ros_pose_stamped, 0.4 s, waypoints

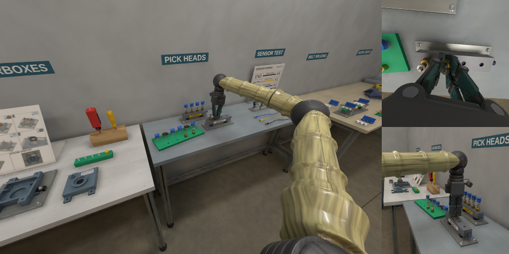R 801 -634 949, 1 0 -100, -32 -95 -1, 14. Camera 128 -45 1423, 72 -41 -55, -50 -87 0
pose: {position: {x: 0.8013, y: -0.6337, z: 0.9489}, orientation: {x: -0.987, y: 0.162, z: -0.004, w: 0.002}}
gripper: {position: 0.0141}

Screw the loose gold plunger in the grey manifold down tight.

pose: {position: {x: 0.8013, y: -0.6332, z: 0.9497}, orientation: {x: -0.898, y: 0.439, z: -0.004, w: 0.001}}
gripper: {position: 0.0003}
